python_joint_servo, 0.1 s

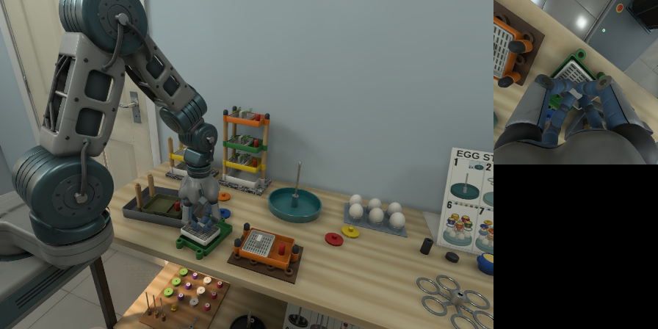R joints 93 -75 16 133 0 31 -97, 321 -253 63, 0 0 -100, 18 98 0, 20, tips 0 -19 157, 13 0 155, 0 20 158, -14 0 155. Torso joints 578. Base. Camera -196 -565 529, 85 30 -42, 35 -93 4
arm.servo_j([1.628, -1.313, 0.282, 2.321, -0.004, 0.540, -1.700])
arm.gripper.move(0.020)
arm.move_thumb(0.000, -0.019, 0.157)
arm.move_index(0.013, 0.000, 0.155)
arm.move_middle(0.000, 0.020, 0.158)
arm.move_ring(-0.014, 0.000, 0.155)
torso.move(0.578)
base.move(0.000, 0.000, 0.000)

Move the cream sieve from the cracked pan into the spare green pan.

arm.servo_j([1.627, -1.312, 0.292, 2.323, -0.004, 0.529, -1.699])
arm.gripper.move(0.006)
arm.move_thumb(0.000, -0.009, 0.153)
arm.move_index(0.008, 0.000, 0.152)
arm.move_middle(0.000, 0.002, 0.148)
arm.move_ring(-0.009, 0.000, 0.152)
